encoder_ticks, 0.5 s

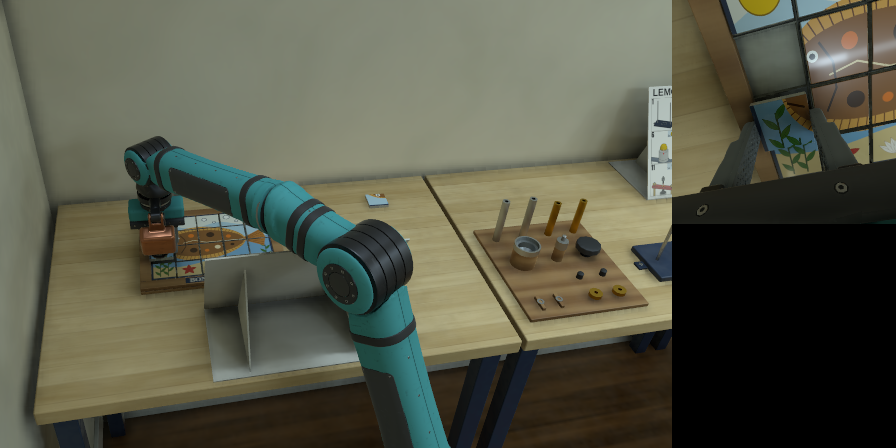R joints -45 20 82 0 78 -145, 619 564 40, 0 0 -100, 18 -98 0, 50. Base. Camera -540 313 1010, 79 -9 -61, -6 -100 7
1532,2273,2980,2047,2935,401,50,0,0,2048

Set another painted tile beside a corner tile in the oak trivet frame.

1534,2271,2981,2048,2935,400,40,0,0,2048
